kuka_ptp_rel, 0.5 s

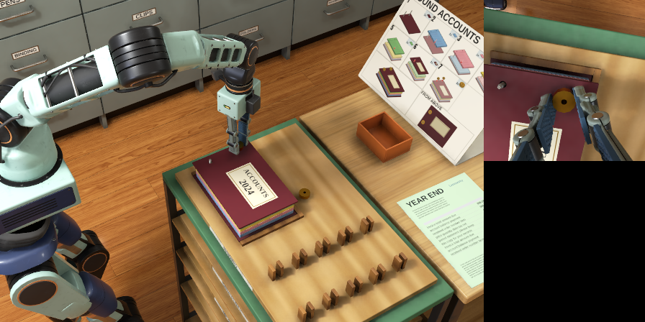R joints 50 53 56 103 126 -56 -84, 512 -85 107, -1 0 -100, 91 41 -1, 26. Torso joints 395. Base. Camera -63 -1075 1285, 34 58 -74, 86 -51 0

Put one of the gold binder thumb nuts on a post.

PTP_REL {A1 -0.26, A2 0.42, A3 -0.43, A4 0.00, A5 -0.42, A6 0.41, A7 0.25}
GRIP(0.0)
